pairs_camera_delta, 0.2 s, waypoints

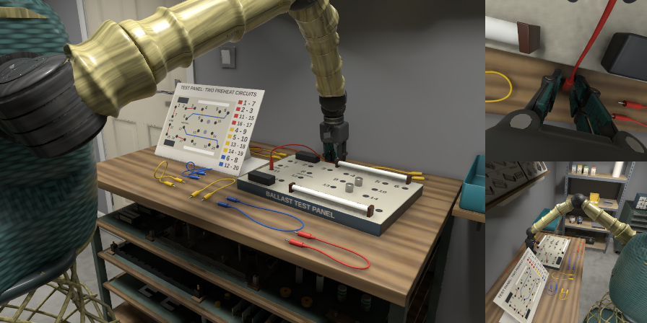R 317 4 1261, 14 89 43, -69 -22 69, 26. Base. Camera 441, -2 -95 -33

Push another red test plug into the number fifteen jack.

position x=+0 y=+2 z=+1 rotation rx=+0.0 ry=-0.1 rz=+0.0 | base forward=+0 left=+0 turn_left=+0.0
